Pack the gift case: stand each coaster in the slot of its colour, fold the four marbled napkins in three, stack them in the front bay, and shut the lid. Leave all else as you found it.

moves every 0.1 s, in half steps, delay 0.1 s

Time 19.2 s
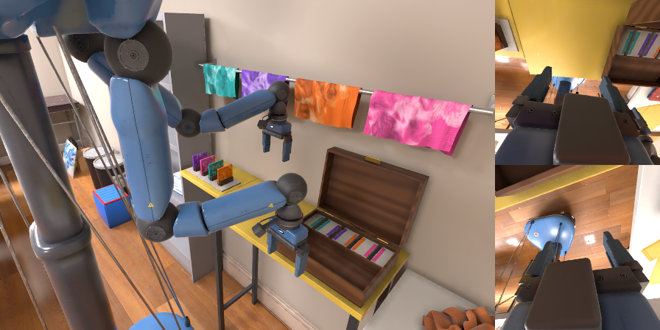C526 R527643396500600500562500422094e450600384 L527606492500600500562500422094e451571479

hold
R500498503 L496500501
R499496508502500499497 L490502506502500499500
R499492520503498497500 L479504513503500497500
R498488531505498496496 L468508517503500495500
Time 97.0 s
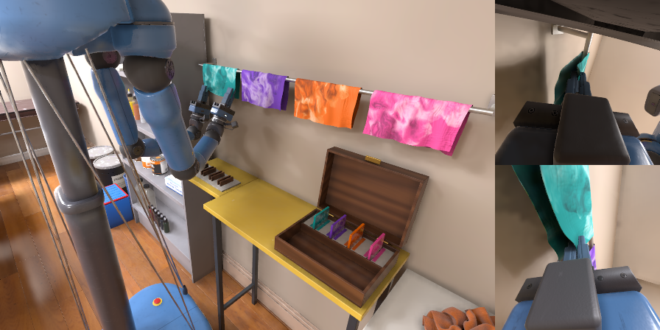C526 R483560565538415536438448441006e448605465 L450562597527407526433462436004e381612522

hold
hold
L500498500500500500510
L502498499500500500505
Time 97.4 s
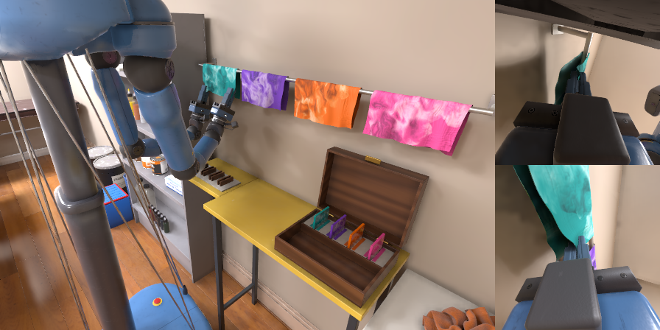C526 R483560565538415536438448441006e448605465 L450562597527407526433462436005e381612522

L503500500500500500523
L501500502
L501500502500500500540
L501498502500500500537
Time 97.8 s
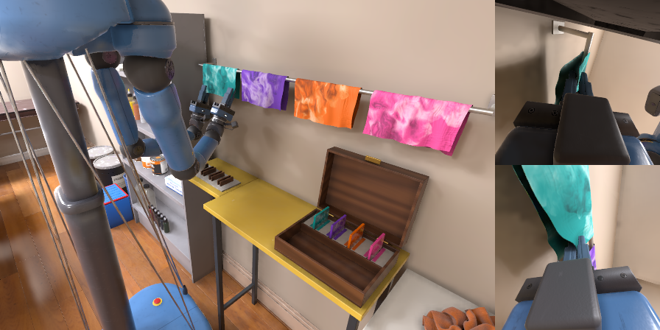C526 R483560565538415536438448441006e448605465 L451562597527407526433462436009e381612522

L501498502500500500532
L501496502
L501496502
L501494502
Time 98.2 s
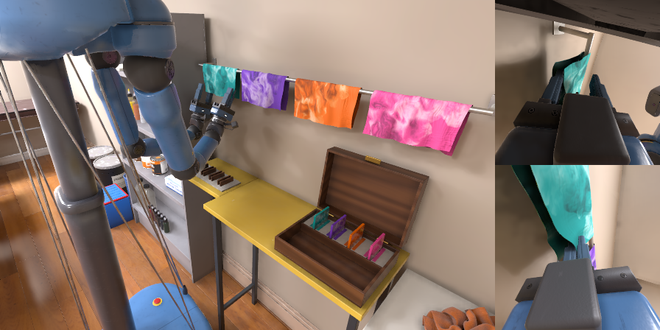C526 R483560565538415536438448441006e448605465 L451562598527407526433462436052e382612523

hold
hold
hold
hold
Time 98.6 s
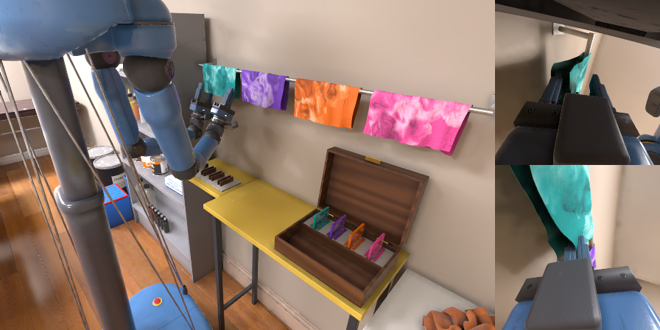C526 R483560565538415536438448441006e448605465 L451561598527407526433462436052e382611523

hold
hold
hold
L500498500
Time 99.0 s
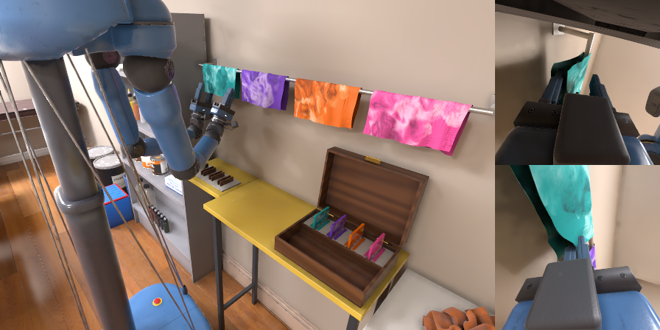C526 R483560565538415536438448441006e448605465 L451561598527407526433462436052e382611523

hold
hold
hold
hold
hold
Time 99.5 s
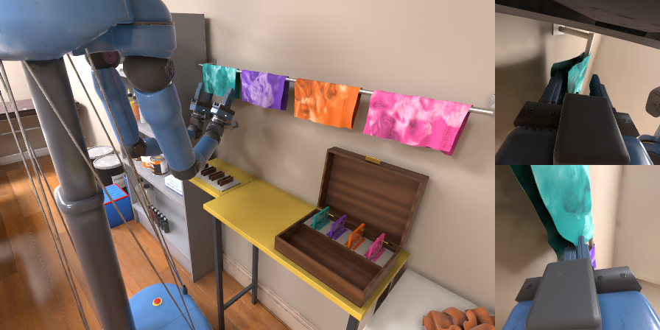C526 R483560565538415536438448441006e448605465 L451561598527407526433462436052e382611523

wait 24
L500500500500500500460
L500500500500500500460
L500500500500500500460
hold
L500498497500500500462
hold
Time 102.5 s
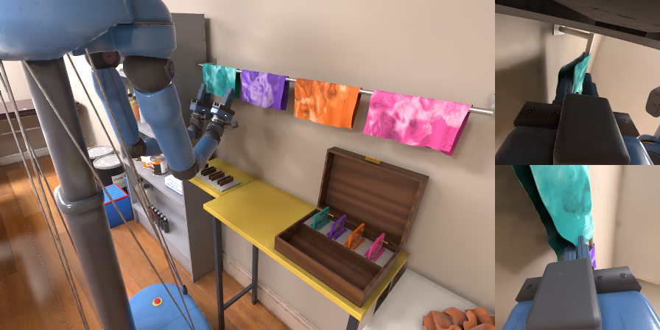C526 R483560565538415536438448441006e448605465 L451561598527407526433462436017e382611523

L500500500
hold
hold
hold
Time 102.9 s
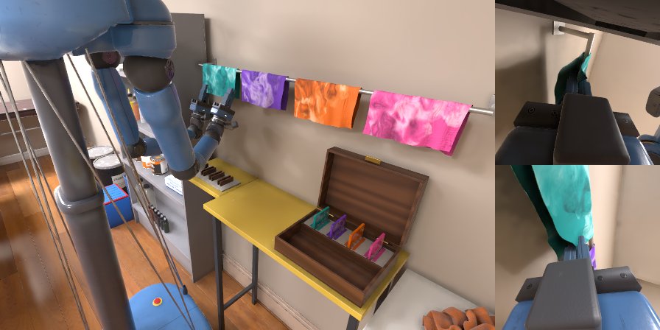C526 R483560565538415536438448441006e448605465 L451561598527407526433462436006e382611523

hold
hold
hold
hold
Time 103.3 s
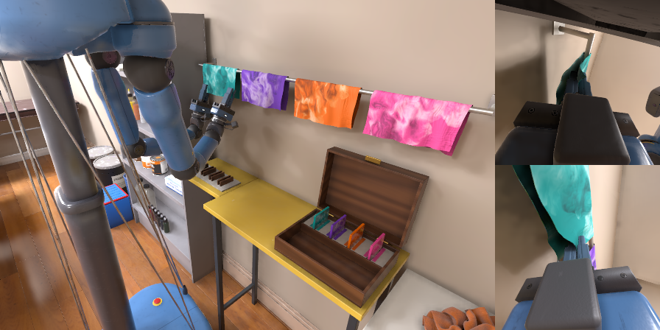C526 R483560565538415536438448441006e448605465 L451561598527407526433462436006e382611523

hold
hold
hold
hold
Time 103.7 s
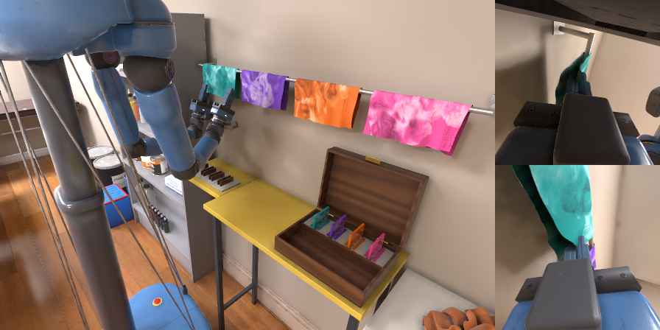C526 R483560565538415536438448441006e448605465 L451561598527407526433462436006e382611523

hold
hold
hold
hold
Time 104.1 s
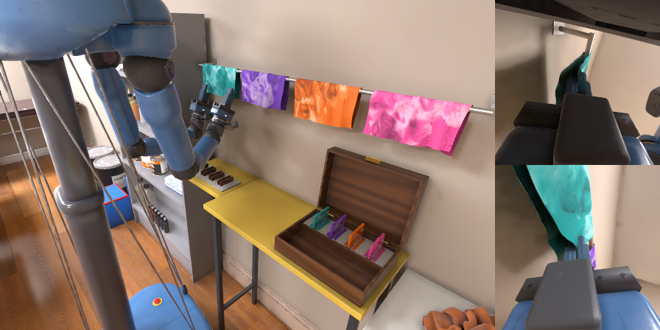C526 R483560565538415536438448441006e448605465 L451561598527407526433462436006e382611523

hold
hold
hold
hold
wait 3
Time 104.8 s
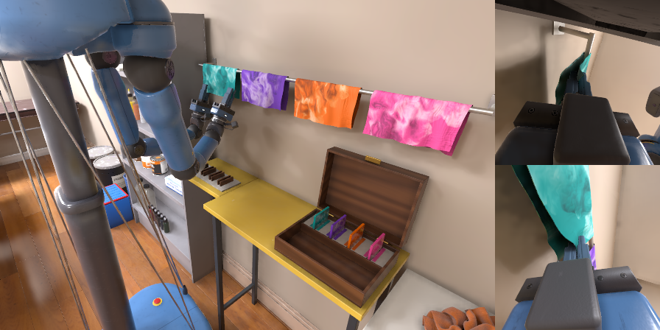C526 R483560565538415536438448441006e448605465 L451561598527407526433462436006e382611523

hold
hold
hold
hold
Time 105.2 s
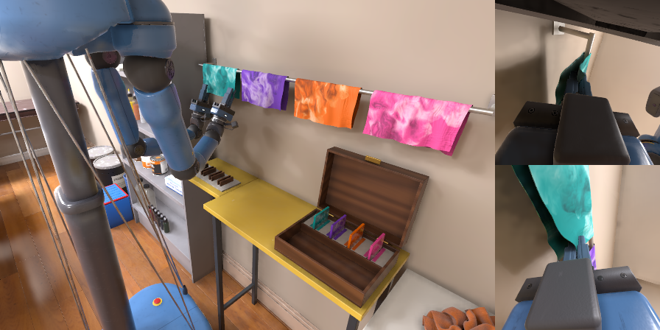C526 R483560565538415536438448441006e448605465 L451561598527407526433462436006e382611523

hold
hold
hold
hold
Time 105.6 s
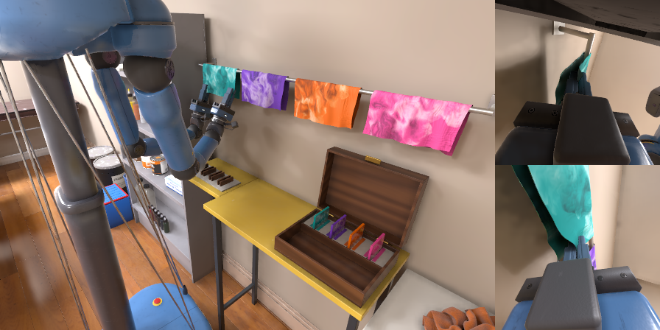C526 R483560565538415536438448441006e448605465 L451561598527407526433462436006e382611523

hold
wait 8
R502500499498500501500 L500498500498500501500
R502500499497500503500 L500498500495500504500
R500500500494500505500 L500500500491498508500
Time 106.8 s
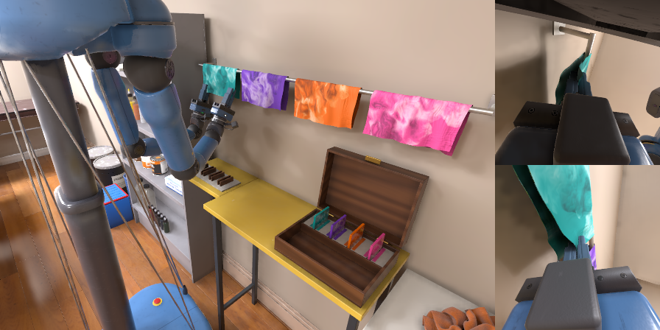C526 R484560565538415537439447441006e447605465 L451561598528408527434461436006e382611523

R500500500492500509500 L500500500488498513500
R499500498489500512500 L499498498483498517500
R499502498486500515500 L497498500480496520500
R499502498483500517500 L500500500479496521500
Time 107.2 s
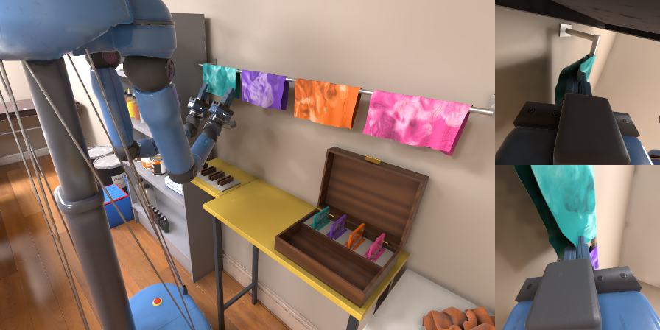C526 R484560565544421542443439445006e446606462 L451561598537415538439447440006e377612517

R500502500483500517500 L501500502477496522500
R502502499483500517500 L501500502476496524500
R500504500482500519500 L498502501476496524500
R500504500482500519500 L498502501477498522500
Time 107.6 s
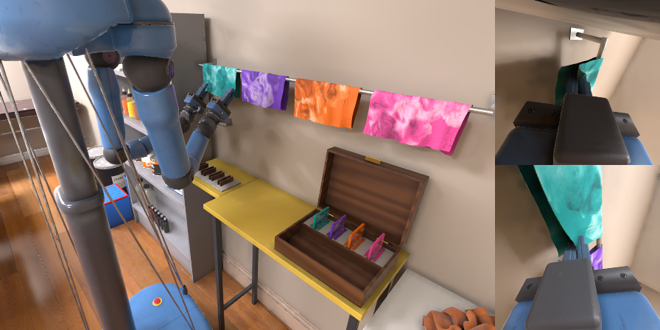C526 R484560565554434552452425454006e444608456 L451561599549431553452428450006e370612510

R502506499483500520500 L500504500477498522500
R499506498481500521500 L500504500476498524500
R499508498479500521500 L500506500474498522500
R500508500477500522500 L498508501474500522500
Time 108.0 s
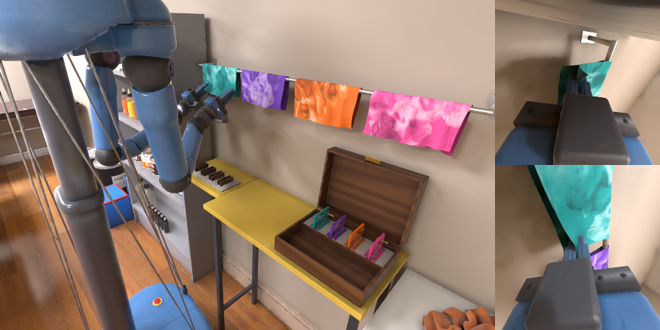C526 R484562565563451560465413466006e443609452 L451562599559451564467413464006e365611504

R500508500477500525500 L500508500476500524500
R500510500477502525500 L500508500476502524500
R500510500476500524500 L499508498476502521500
R500510500477500522500 L500508500477504522500
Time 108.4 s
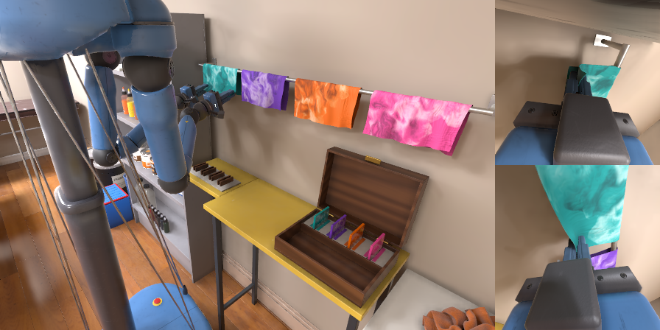C526 R483564565570474566482403482006e442610452 L451564599566475571483403481006e364611502

R500508500479500521500 L502508499479506521500
R500508500483500517500 L500506497483506517500
R498506501486500515500 L500506497486506515500
R498504501491500511500 L502504499489504509500
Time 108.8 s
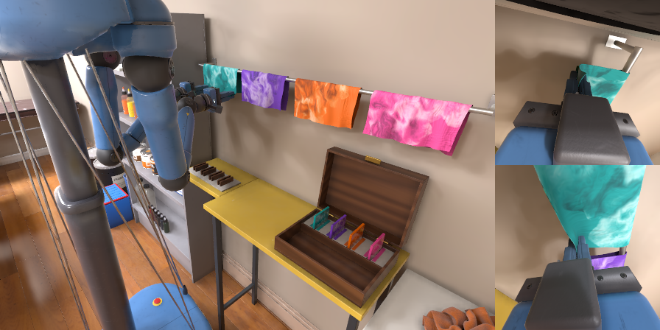C526 R483566565572495569496400496006e441609455 L451565598571495570496400496006e366611504

R499502498494500505500 L500500500494502505500
R499500498497500503500
L500500500
hold
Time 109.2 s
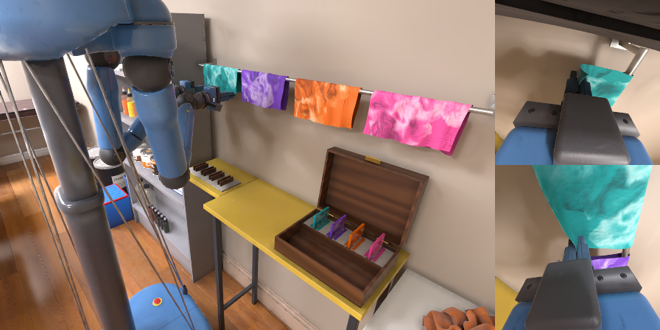C526 R483566565572501569500400500006e441608456 L451566598572500569500400500006e368612506

hold
hold
B498500500
B488499500
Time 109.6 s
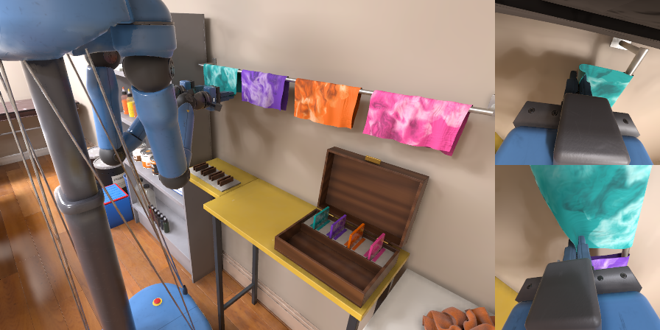C526 R483566565572501569500400500006e441608457 L451566598572500569500400500006e368612506

B474498500
B459497500
B449495500
R485490486 B443495500
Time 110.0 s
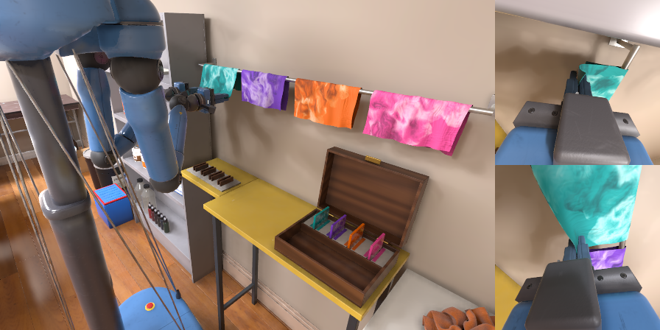C526 R475567557572501569501400501006e434608450 L443567591572501569501400500006e361612500

B443495500
B448495500
B458496500
B471498500
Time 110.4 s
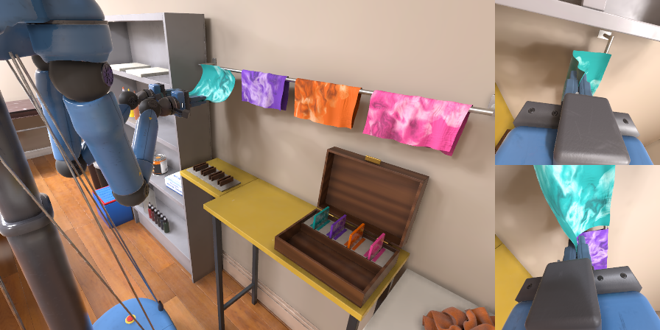C526 R455565538572500569500400500006e416608432 L423565571572499569500400500006e342612482

B486499500
hold
hold
hold
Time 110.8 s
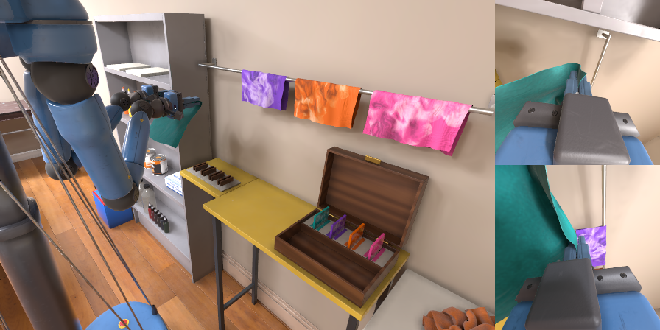C526 R451566534572500569500400500006e410608427 L419565568572500569500400500006e336612476

hold
hold
B500500500
hold
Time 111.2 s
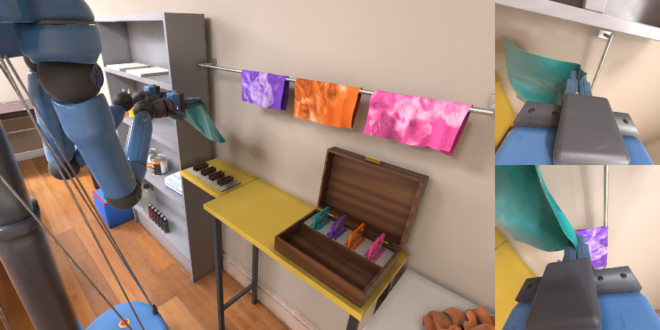C526 R452566535572501569500400500006e410608427 L420566568572500569500400500006e337612477

hold
hold
hold
hold
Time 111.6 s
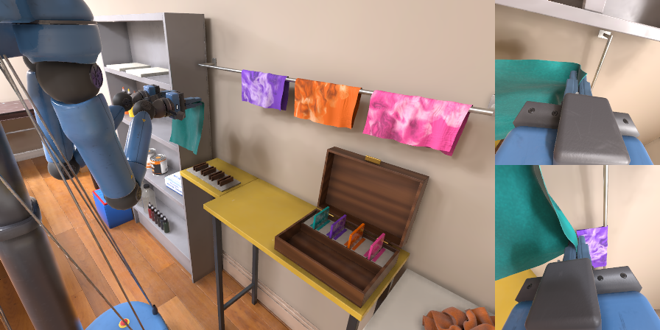C526 R452566535572501569501400500006e410608427 L420566569572500569500400500006e337612477

hold
hold
hold
hold
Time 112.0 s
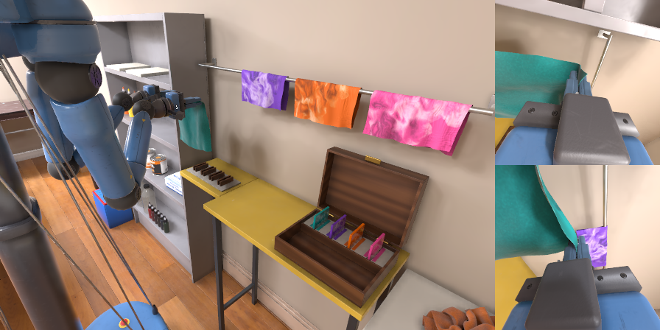C526 R452566535572500569500400500006e410608427 L420566568572500569500400500006e337612477

hold
hold
hold
hold
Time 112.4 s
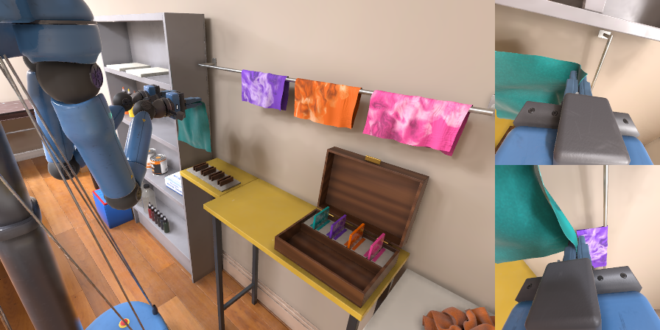C526 R452566535572501569500400500006e410608427 L420566569572500569500400500006e337612477

hold
hold
hold
hold
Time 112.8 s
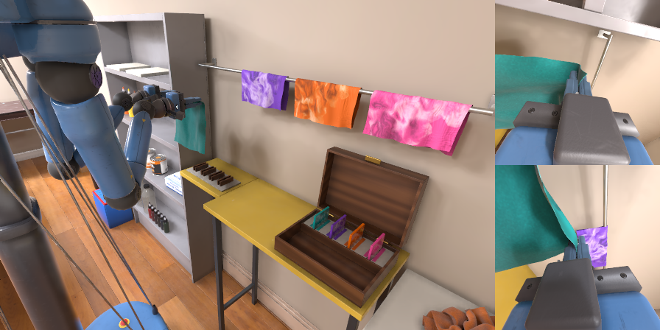C526 R452566535572501569500400500006e410608427 L420566568572500569500400500006e337612477

hold
hold
hold
hold
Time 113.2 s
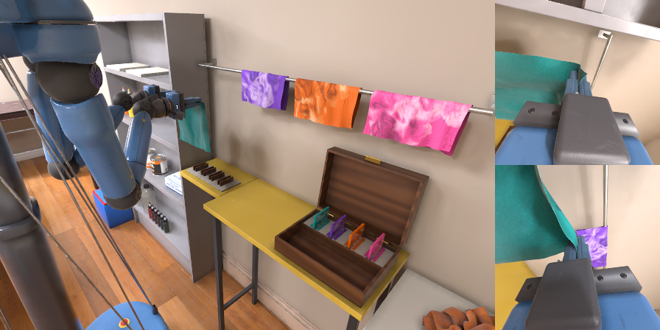C526 R452566535572501569500400500006e410608427 L420566569572500569500400500006e337612477

hold
hold
hold
hold
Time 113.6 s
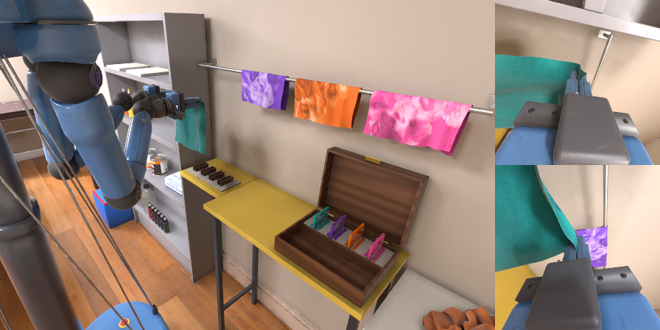C526 R452566535572501569500400500006e410608427 L420566569572500569500400500006e337612477

hold
hold
hold
hold
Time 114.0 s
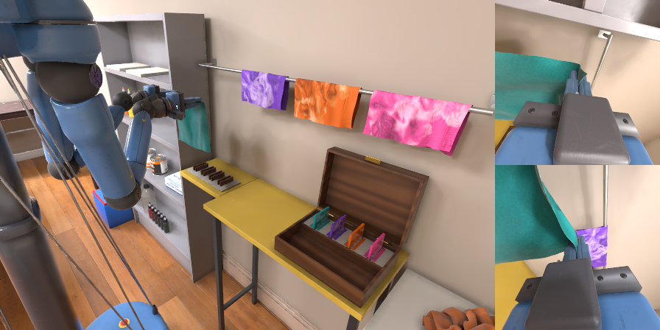C526 R452566535572501569500400500006e410608427 L420566569572500569500400500006e337612477

hold
hold
hold
hold
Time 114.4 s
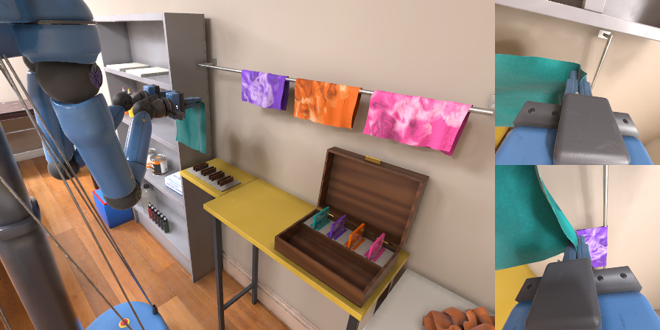C526 R452566535572501569500400500006e410608427 L420566569572500569500400500006e337612477

hold
hold
hold
hold
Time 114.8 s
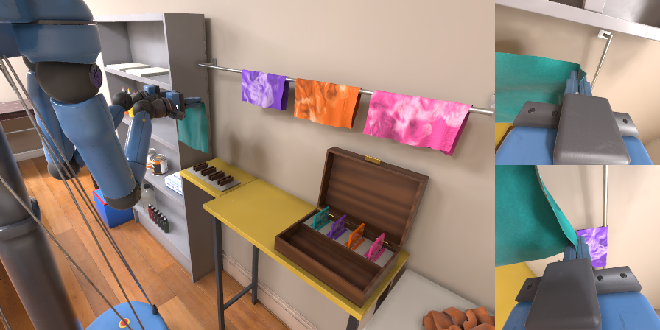C526 R452566535572501569500400500006e410608427 L420566569572500569500400500006e337612477

hold
hold
hold
B501495500
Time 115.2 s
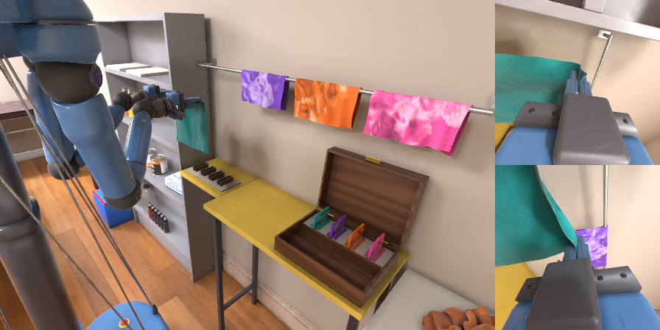C526 R452566535572501569500400500006e410608427 L420566569572500569500400500006e337612477

B502486500
B502475500
B503466500
B505457499
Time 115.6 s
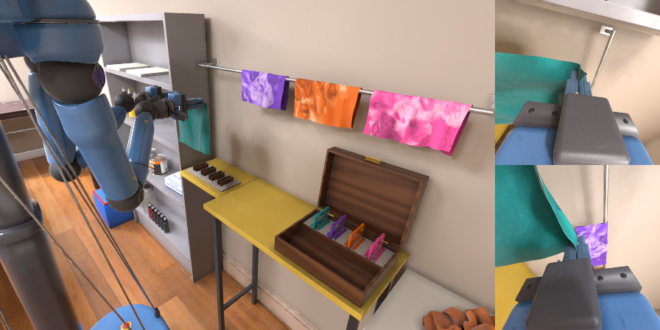C526 R456566531572501569500400501006e414608423 L424566564572500569500400500006e341612473

B506450499
B506445500
B506441500
B507439499
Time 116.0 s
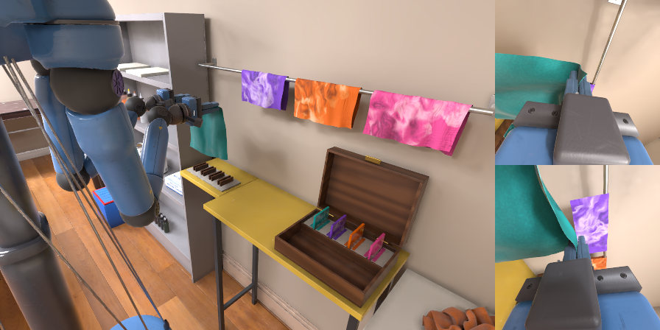C526 R474566514572501569500400500006e429608408 L442566547572500569500400500006e356612458

B507438499
B507438500
B506440500
B506444499
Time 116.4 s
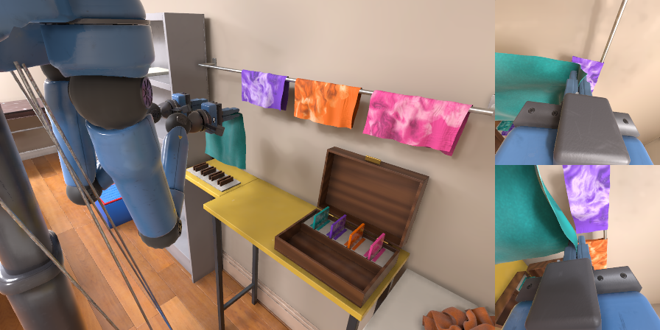C526 R494566494572501569500400500006e449608388 L462566527572500569500400500006e376612438

B505449499
B505455500
B504463500
B503472500
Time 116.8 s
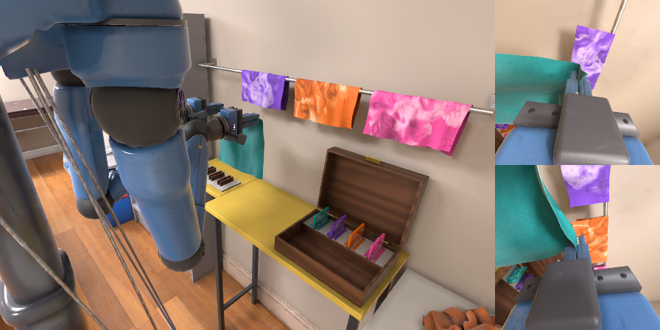C526 R509566477573501569501400500006e465608371 L478566511572500569500400500006e392612421

B502482500
B501492500
hold
hold
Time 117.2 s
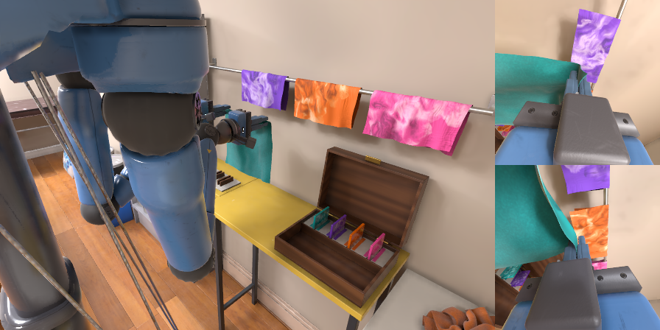C526 R515566472573501569501400500006e471608365 L483566506572500569500400500006e398612415

hold
hold
hold
hold
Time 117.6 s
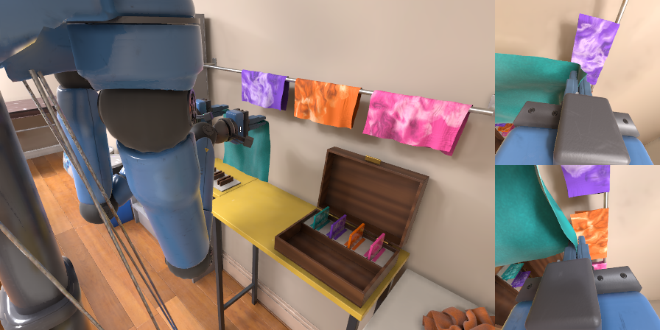C526 R513566474573501569500400500006e471608365 L481566507572500569500400500006e398612415

hold
hold
hold
hold
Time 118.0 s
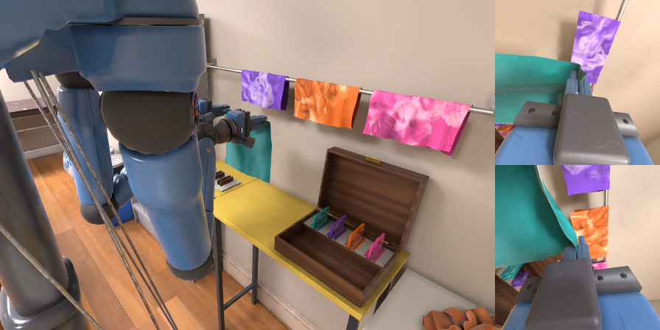C526 R514566473573501569500400500006e471608365 L482566506572500569500400500006e398612415

hold
hold
R505502496498500501500 L505502496498500501500
R509504492497500503500 L509504492497500503500
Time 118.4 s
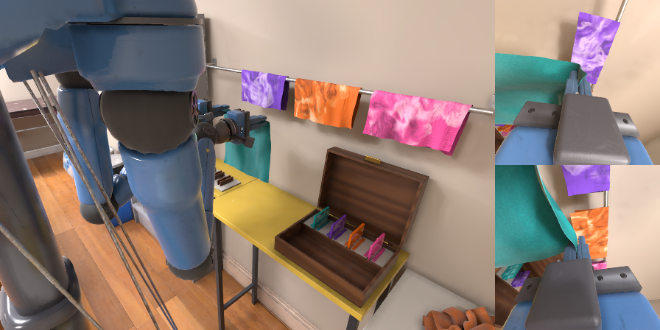C526 R514566473573501569501400500006e471608365 L482566506572500569500400500006e398612415

R515506487495500504500 L515506487495500504500
R523510483495500507500 L523508483495500507500
R530514477492500509500 L530514477492500509500
R536518471489500512500 L536518471489500512500
